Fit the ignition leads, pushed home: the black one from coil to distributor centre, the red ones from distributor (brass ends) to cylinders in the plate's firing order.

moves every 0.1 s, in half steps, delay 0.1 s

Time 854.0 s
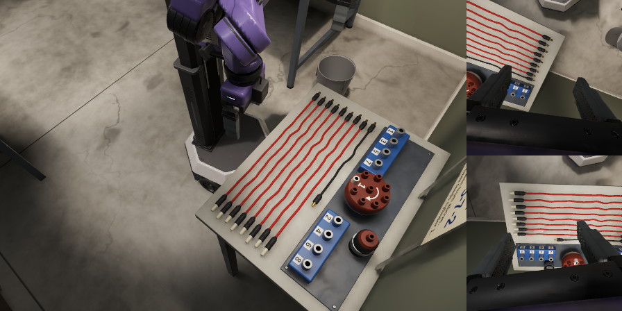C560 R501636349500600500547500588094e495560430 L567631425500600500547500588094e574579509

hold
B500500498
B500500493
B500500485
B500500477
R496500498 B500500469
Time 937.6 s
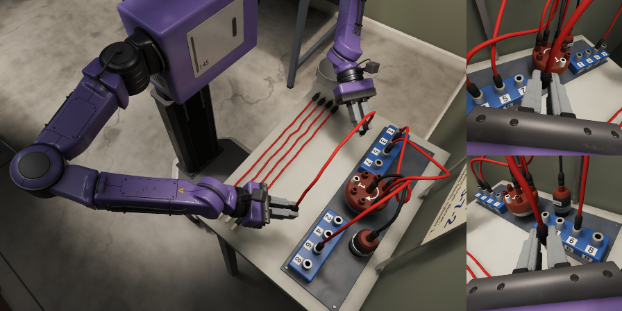C560 R530678310590543501501500400014e400631315 L581673364519543412402500479014e585633494

R548520474501524498500 L515504426498472499500
R558522470499524497500 L519506419500474500500
R571524471499520497500 L528512412500480500500
R581524474498516499500 L535516412500486500500
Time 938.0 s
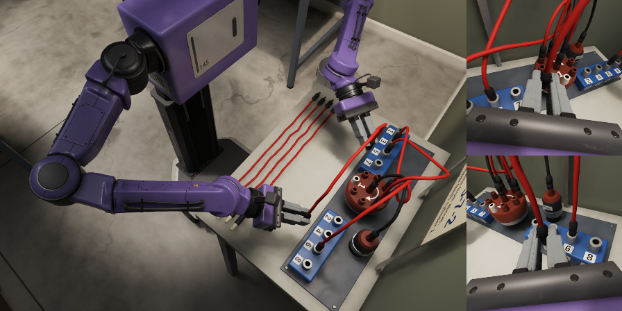C560 R539681306590543489488500401014e407637313 L584674351533542416407500463014e588636480

R579524477500510500500 L537520420500492500500
R567522482 L532520438
R548516488 L521516457
R528510495 L512510474
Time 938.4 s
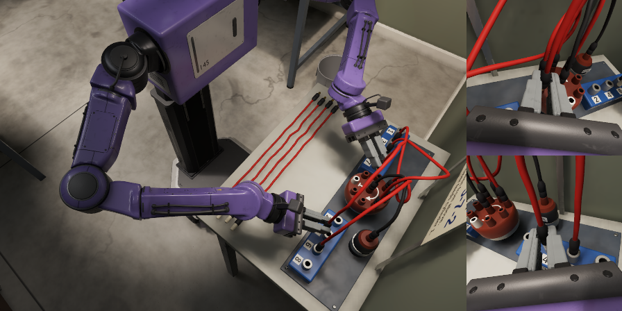C560 R551685302589542484482500402014e419643311 L589677339537543418409500459014e588638465

R514504499
hold
hold
hold
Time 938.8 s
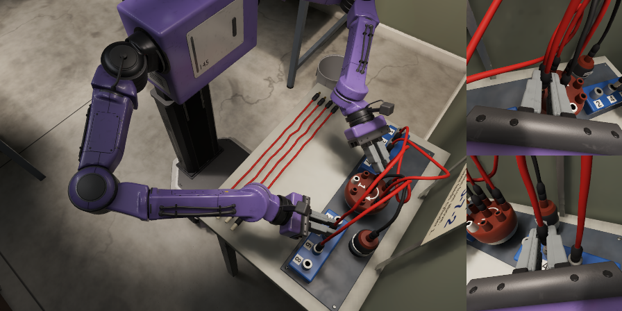C560 R554686302589542484482500402014e423644311 L590678337537542417409500459014e588639462

hold
L500498500
L500500500
R498506499 L500506500
R498514499 L501510498
R498524499
R500526500 L500508500
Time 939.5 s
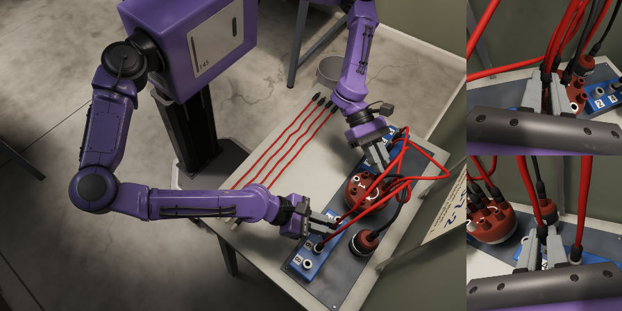C560 R554687301589542484482500402014e423644311 L590679336537542417409500459014e587640462

R500526500 L499514502
R501532498501500503500 L500528500502498501500
R503546495502502508500 L505544496507498504500
R504562493505502512500 L508556493511498506500
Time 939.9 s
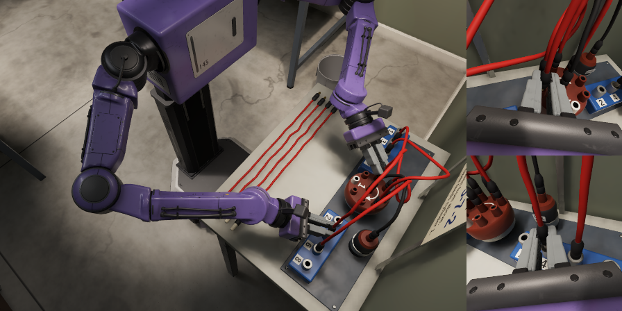C560 R554690301590541484482500402014e423647311 L590681336538542418409500458014e587641462

R505566491506502515500 L511560492512500507500
R506568489 L511560492
R506568489
R504548493506500510500 L510544494511498506500
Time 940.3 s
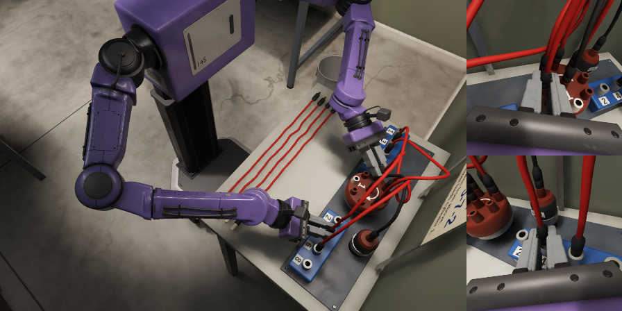C560 R554693301589543483482500402014e426648312 L590683336538543418409500459014e587642460

R501514498503500504500 L504514497505500503500
R500496500500500500500 L500496500502500501500
R499492502 L500492500500500500500
hold
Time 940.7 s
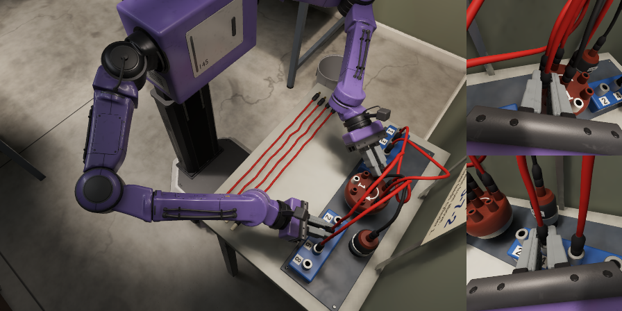C560 R554693301589542484482500402014e424648312 L590683336537542418409500459014e587642461

hold
hold
hold
R499498502 L499498502500500500500
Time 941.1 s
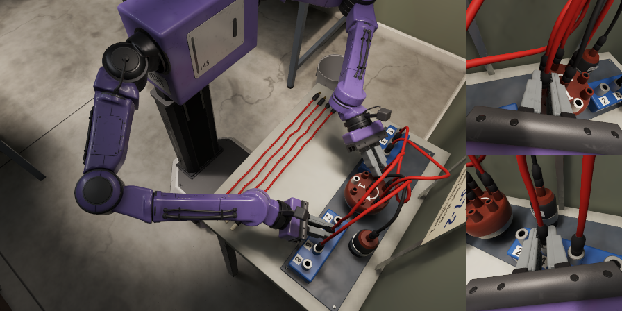C560 R554693301589543484482500402014e424648312 L590683336537543418409500458014e587641462

hold
hold
hold
R499498502500500500510 L499498502498500499510
R499498502500500500507 L499498502498500499507
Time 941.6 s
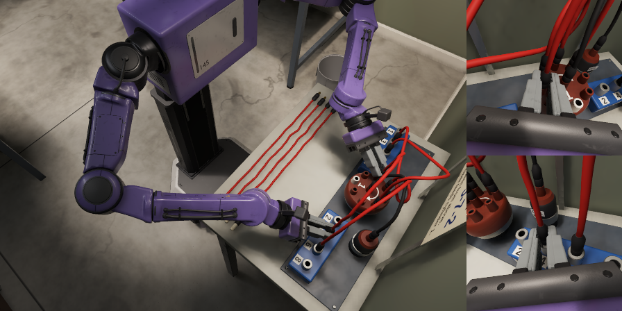C560 R554693301589543484482500402014e424648312 L590683336537543418409500459014e587641462

hold
R497504501500500500500
R496502500 L499500502
R486496501 L494496511
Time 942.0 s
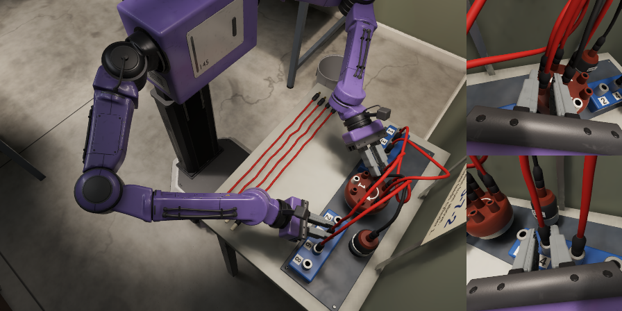C560 R554693302589543484482500402021e424648312 L590683337538543418409500459021e587641462

R470486504 L487488527
R444478510499498502500 L476480553502502501500
R421472516501494507500 L468474578507506504500
R403472519501488519500 L463474601517514507500
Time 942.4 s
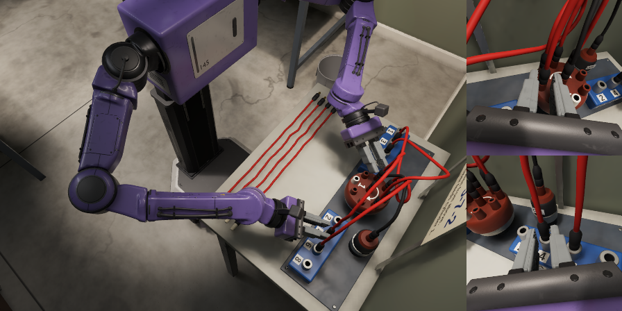C560 R550692302589543484482500402021e420646312 L589681340537543418409500459021e588640465

R394472522503480531500 L461476613528522511500
R399476522504474543500 L467486614541530513500
R412484523502466554500e465436506 L475496607553538515500e490432581
R424490527502458563500 L481504601560544515500
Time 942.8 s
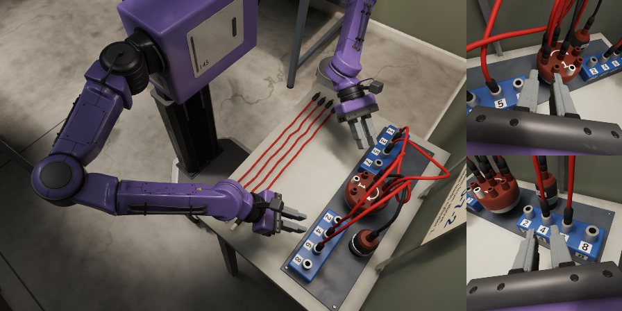C560 R534687305583555491490498400021e408632312 L583678357528554421405501468021e588632480

R431496530497450572500e519450494 L485510599569550515500e491462534
R431498530494446577500 L484516601577556513500e495450509
R432502529485444581500 L484522603583560507500
R433508527480444582500 L483524605584562501500
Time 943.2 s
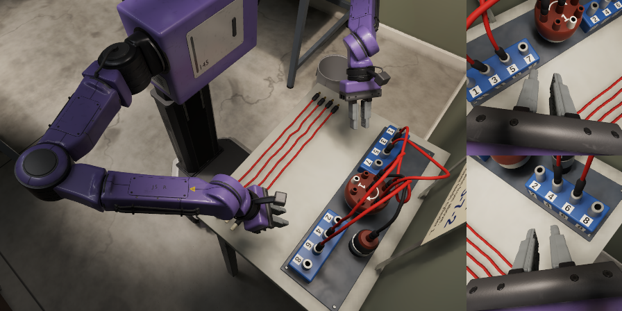C560 R522686309559581507514498401021e408625312 L581679373507581442400502492021e587624488

R434512525471444582500 L486528604584562492500
R433518522466444579500e600430496 L488534605586560485500
R433524522459446575500 L491542604583558477500
R435530519455448569500 L492548603577556472500
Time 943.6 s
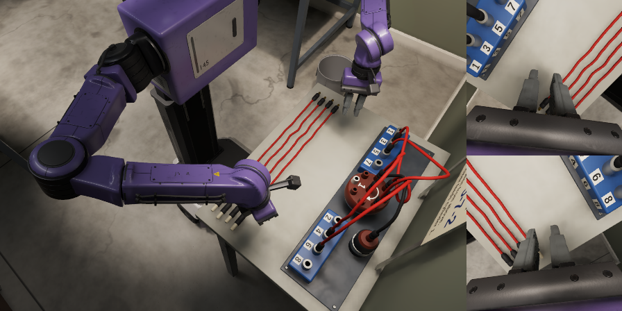C560 R512688314516598507545499411021e421616310 L579684389497598483404502527021e587615481

R440538517456454560500 L495554593569550470500
R448546515459458550500 L496558582558544470500
R459550512463466539500 L497560564547536473500
R468550508471474528500 L498558549535528478500
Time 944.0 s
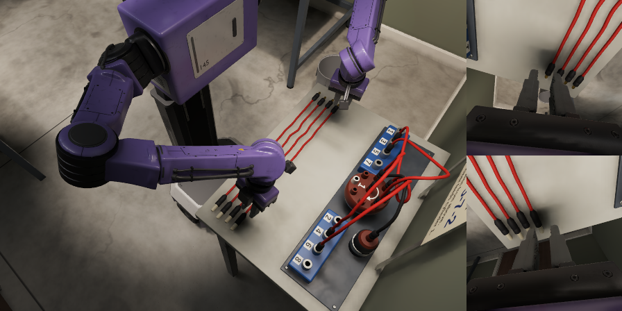C560 R502694317482597483567500426021e437607311 L578693405514597520416501553021e586608470

R481542506481484517500 L499548531521518486500
R488532505 L499534518511510492500
R494518503495496504500 L499520506
hold
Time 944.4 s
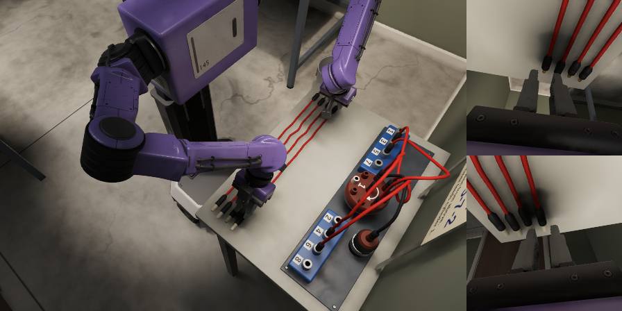C560 R498701318473591469575500434021e446606313 L578701411526591532423500564021e586608462

hold
L500500500
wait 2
R501504498 L501504503
R499514497 L503512504
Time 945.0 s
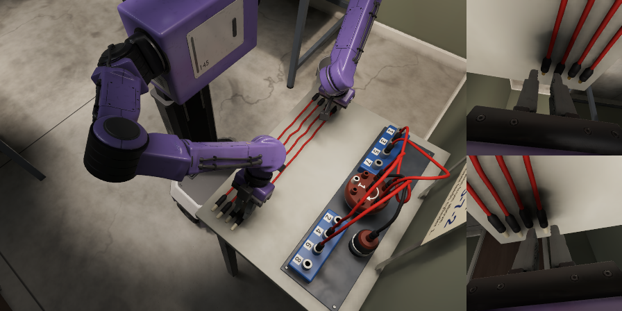C560 R498702318472591468576500435021e447607313 L578702411527591533423500564021e586609461

R498528495 L503528506500502500500
R497542494 L507542508
R495548493 L509548509
R494544490 L509544509
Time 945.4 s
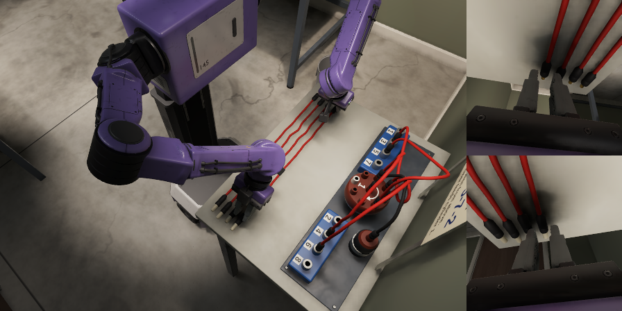C560 R498707317472591468576500435021e448609312 L579707412527591532424500565021e586610461

R493536492 L507534508
R495524493 L505524507
R496514495 L504514505
hold
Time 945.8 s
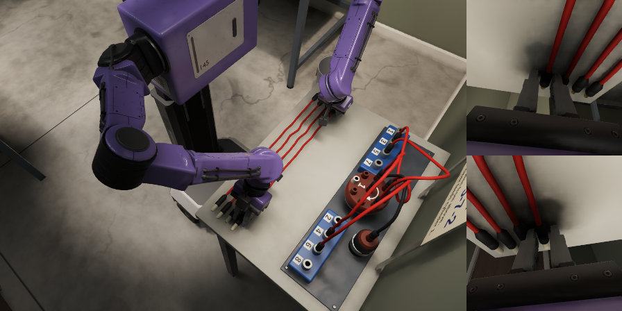C560 R497712316472590468576500435021e449612312 L580712414527591532424500565021e587614460

R500502500
hold
hold
R500500500500500500479 L500500500500500500479
hold
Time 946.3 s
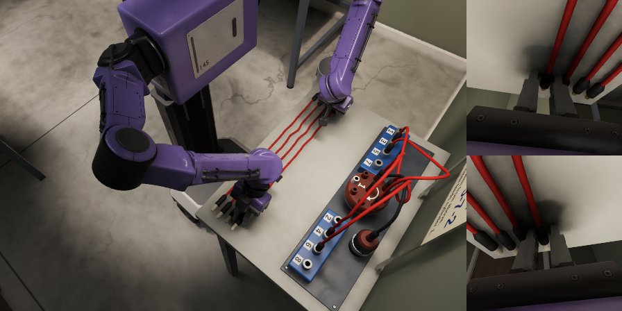C560 R497713316472591468576500435021e448612312 L580713414527591532424500565021e587614461

hold
hold
Re493510496
Re481530489
Re467550484
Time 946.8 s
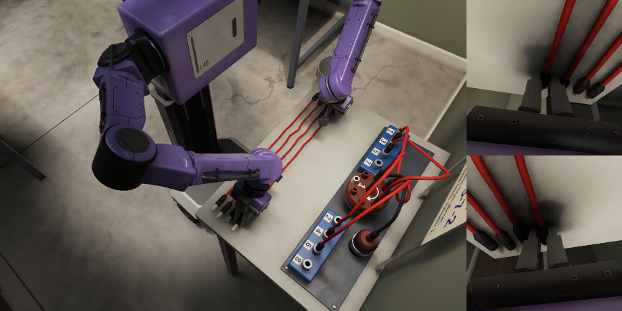C560 R497713316472590468576500435014e448613312 L580713414527591532424500565014e587614461

Re460566482
Re462570486
Re461572488
R500496500501500498500e464556494 L498494499497500501500
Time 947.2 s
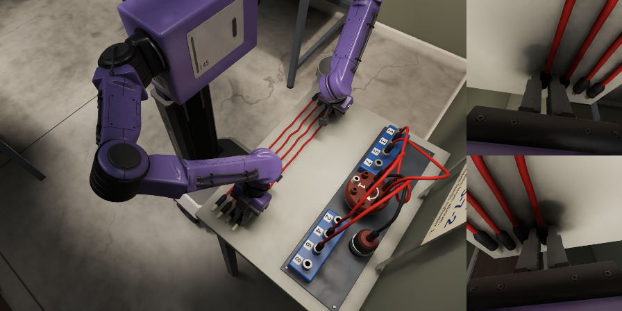C560 R497713316473591468576500435014e443622309 L580713414527591532424500565014e587614461

R500484500505500496500e466528495 L498484499494500503500
R504466502517500486500e448504494 L497466496484500512500
R506446506531502476500 L497446494470500525500
R511432508549502461500 L492432489453500540500
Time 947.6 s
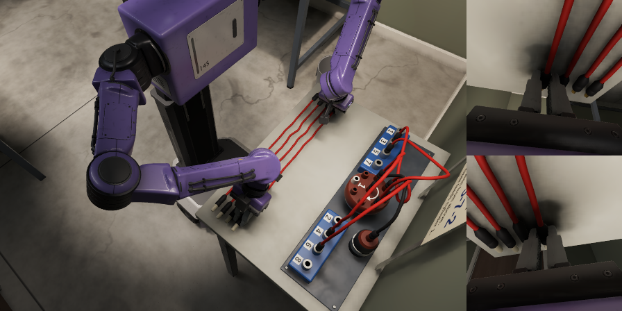C560 R497711316475592470576500435014e437628308 L580711413525592530424500565014e587613464

R519422511564502446500 L488422484436498554500
R525418513574504436500 L487418477425496562500
R532418513579506431500 L488416473418496567500
R538418514581508428500 L488418468416494566500
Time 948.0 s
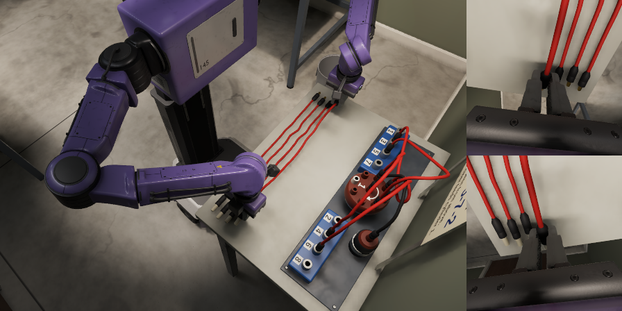C560 R499700318499600500575501434014e418628310 L578699411500600501423499564014e586616489

R547418514579512427500 L488420464414490565500
R563418519575522425500 L487420461415484563500
R582420529569532424500 L489422458415476558500
R607428543558544432500 L495430459424466547500
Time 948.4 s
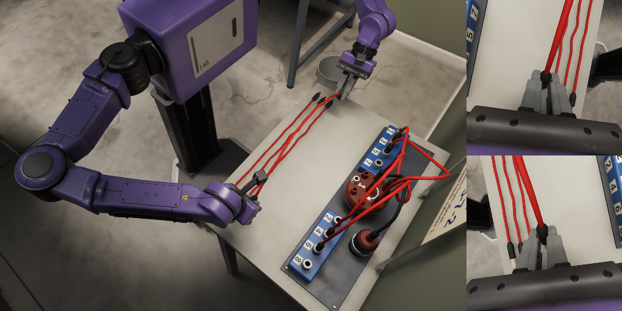C560 R505688320533587536573501431014e403630314 L576688407469587462422500562014e577625510

R628442559543558442500 L503442461437456536500
R626460562529558459500 L507458467455456523500
R601476558519548474500 L506476476473464515500
R573488545510536485500 L504488484486474508500
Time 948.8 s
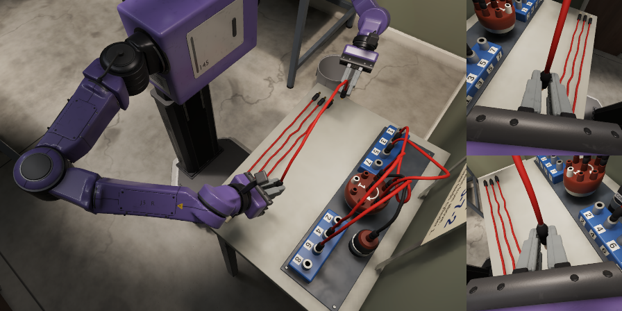C560 R522677326570556544554499416014e402633315 L575677400461555426412501547014e570630520

R558494536506528489500 L501494489493480505500
R552498533504524493500 L502494492495482502500
R551498532503522495500 L502496492496484500500
R550498534502520496500 L504496493496484500500
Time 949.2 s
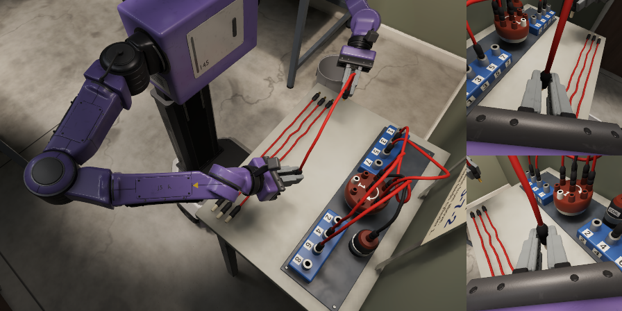C560 R536675334584546530534500406014e408633312 L576674397472546416405500531014e567631522

R550500534502520496500e553494486 L505496491497484501500
R552502533502520496500 L505496491497484501500
R553502532500522496500 L505496491497484501500
R554502530500522496500 L505498491497484501500
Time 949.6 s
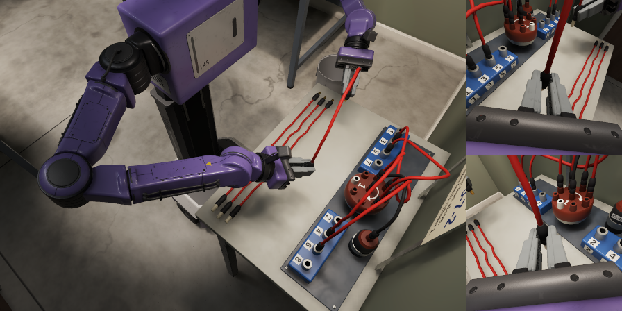C560 R544676339587545521523500403014e416632310 L577674396480544413403500522014e566632523

R555500528500524496500 L504498493498484499500
R571506537499528497500 L506498489498480499500
R604514552499536497500 L510496485500474500500
R634522560501542498500 L513496480500470500500
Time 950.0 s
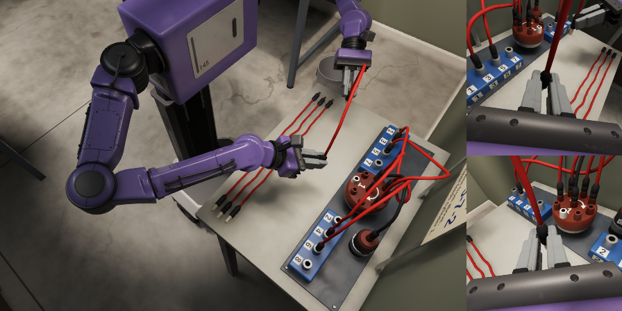C560 R553676344589544510511500401014e426641310 L577673395488543411401500513014e566632524

R654526560502542496500 L513494475497470501500
R654528548501536498500 L512494474497474501500
R643528531499526497500 L510494474497482501500
R621528512498518499500e613528569 L506494476498488499500
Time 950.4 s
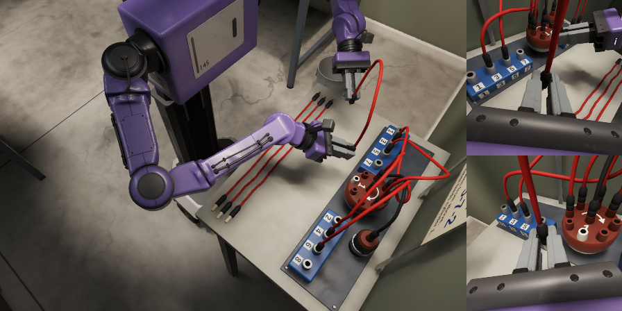C560 R576680353590543491490500401014e453653316 L580673391502543410400500498014e568631522

R598526499 L503496479
R575524493 L502496483500496500500
R552518492 L501498489
R531512494 L501498494
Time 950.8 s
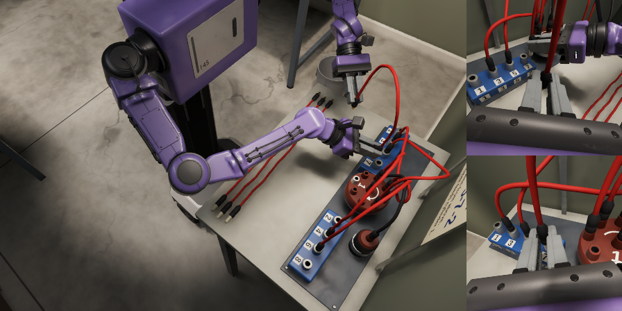C560 R592684354589542484482500402014e469656326 L580672388507542410400500493014e571630519

R515506497
hold
hold
hold
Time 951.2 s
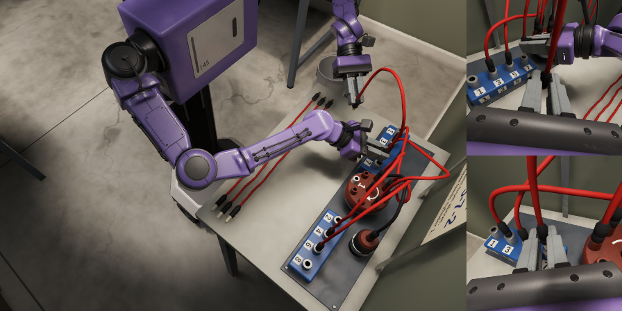C560 R598686353589542484482500402014e472657328 L580672387507542410400500492014e571630518

hold
R498506499
R498512499
R499522497
R498526499
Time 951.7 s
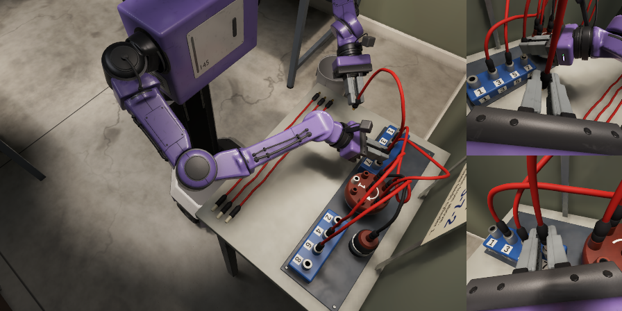C560 R598687353589542484482500402014e472657328 L580672387507542410400500492014e571630518

R498528499
R498528499
R499536497502502505500
R501552494503502511500
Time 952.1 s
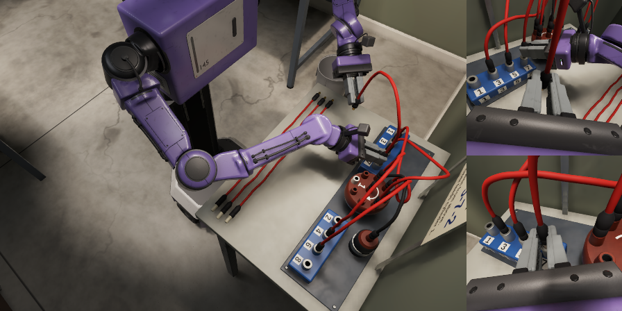C560 R598690353590541484482500402014e471659329 L580672387507542410400500492014e571629518

R502560492504502514500
R502560492504502514500
R502560492
R501550494
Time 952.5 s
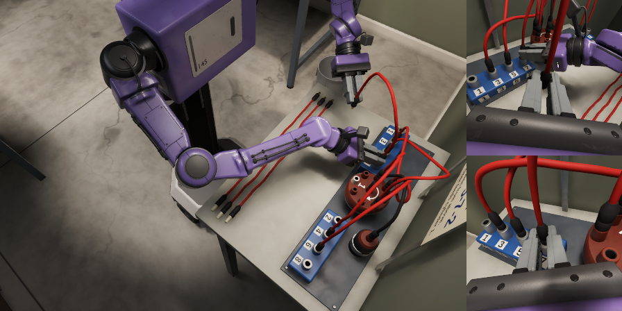C560 R598693353589542484482500402014e472660330 L579671387507542410400500492014e571629518

R500522496501500507500
R498498499499500502500
R498494499
hold
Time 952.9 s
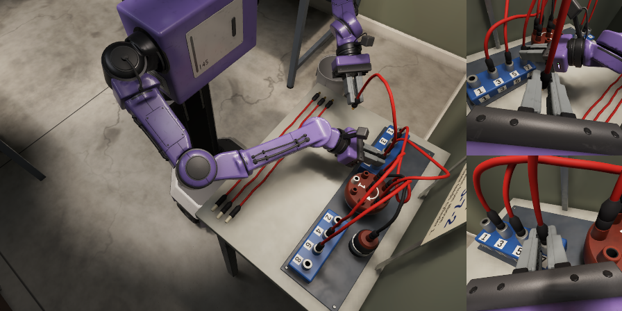C560 R598694353589542484482500402014e472660330 L580672387507542410400500492014e571630518

R497492501500500500500
hold
hold
hold
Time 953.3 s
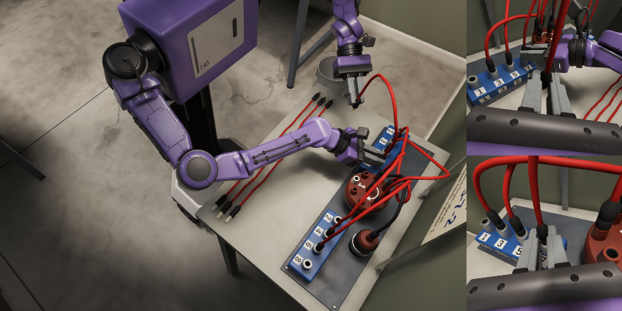C560 R598694353589542484482500402014e472660329 L581672387507542410400500492014e571630518

R497498501
hold
hold
hold
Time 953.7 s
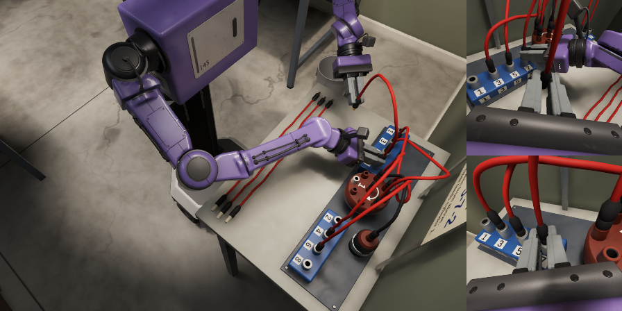C560 R598694353589542484482500402014e472660330 L581672387507542410400500492014e571630518

R498498499500500500510
R498498499500500500507
R498502499
hold
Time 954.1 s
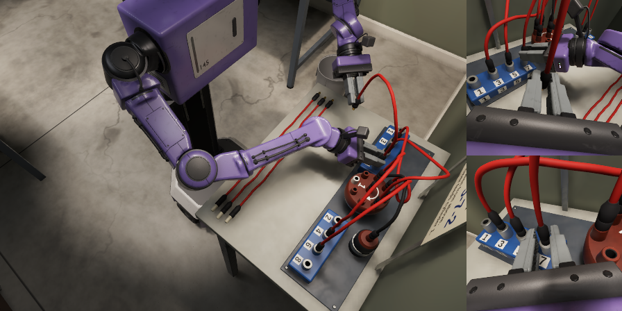C560 R597693353589542484482500402021e472660329 L580672387507542410400500492014e571629518

R496500500
R485494503 L499500497
R463486505 L498500492
R433478509501498503500 L494500483500496500500
